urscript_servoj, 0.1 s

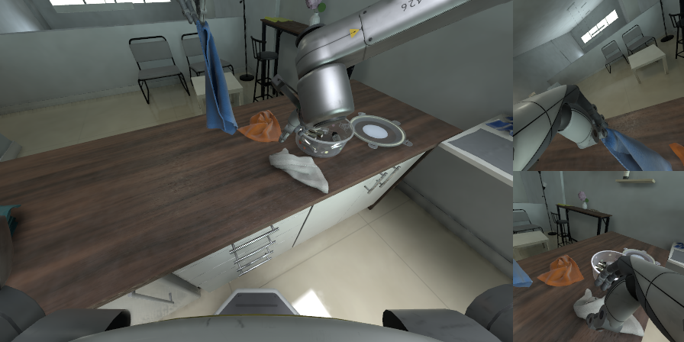R joints 125 55 -109 125 -112 68 -30, 556 -95 1071, 30 36 -88, 77 -64 0, 54, tips 13 16 134, 25 86 135, 7 86 135, -11 87 132. L joints 131 37 -118 48 -79 86 -108, 758 157 1303, 7 7 -99, -69 -71 -10, 0, tips 17 -40 134, 25 -51 135, 6 -52 136, -11 -51 132. Torso joints 682. Base. Head 0 49. Camera 134 0 1378, 66 0 -75, 0 -100 0
servoj([2.1870, 0.9652, -1.9045, 2.1782, -1.9481, 1.1825, -0.5248]) # right
rq_move(122) # right
set_thumb([0.013, 0.016, 0.134]) # right
set_index([0.025, 0.086, 0.135]) # right
set_middle([0.007, 0.086, 0.135]) # right
set_ring([-0.011, 0.087, 0.132]) # right
servoj([2.2919, 0.6420, -2.0587, 0.8332, -1.3726, 1.5083, -1.8934]) # left
rq_move(255) # left
set_thumb([0.017, -0.040, 0.134]) # left
set_index([0.025, -0.051, 0.135]) # left
set_middle([0.006, -0.052, 0.136]) # left
set_ring([-0.011, -0.051, 0.132]) # left
set_torso([0.682])
set_base([0.000, 0.000, 0.0000])
set_head([0.0008, 0.8493])

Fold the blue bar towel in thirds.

servoj([2.1493, 0.8771, -1.8836, 2.1535, -2.0497, 1.1917, -0.3518]) # right
rq_move(123) # right
set_index([0.025, 0.087, 0.135]) # right
set_middle([0.007, 0.086, 0.136]) # right
servoj([2.2898, 0.6441, -2.0588, 0.8427, -1.3736, 1.5039, -1.8857]) # left
set_thumb([0.022, -0.079, 0.113]) # left
set_index([0.018, -0.029, 0.123]) # left
set_middle([0.005, -0.038, 0.128]) # left
set_ring([-0.011, -0.052, 0.132]) # left
set_base([0.000, 0.000, -0.0002])
set_head([0.0018, 0.8486])
